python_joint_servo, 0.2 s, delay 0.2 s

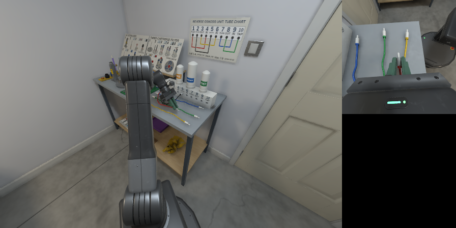R joints 18 45 66 -28 97 136, 492 -308 59, -55 -32 -77, -50 86 0, 13. Torso joints 279. Camera -89 -34 512, 72 -30 -62, -38 -92 0
arm.servo_j([0.307, 0.788, 1.146, -0.495, 1.700, 2.367])
arm.gripper.move(0.013)
torso.move(0.279)

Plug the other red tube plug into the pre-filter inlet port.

arm.servo_j([0.231, 0.723, 1.218, -0.667, 1.465, 2.031])
arm.gripper.move(0.000)
